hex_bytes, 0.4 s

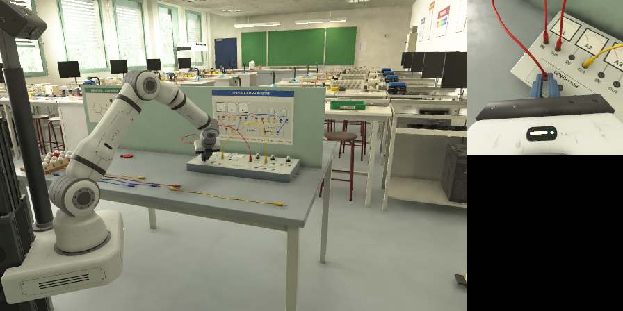R -148 457 1488, -20 76 62, 95 0 30, 10. Base. Camera 525, -1 29 96, 100 3 0

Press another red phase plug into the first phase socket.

7CD7FF83A800800800FEE800800800
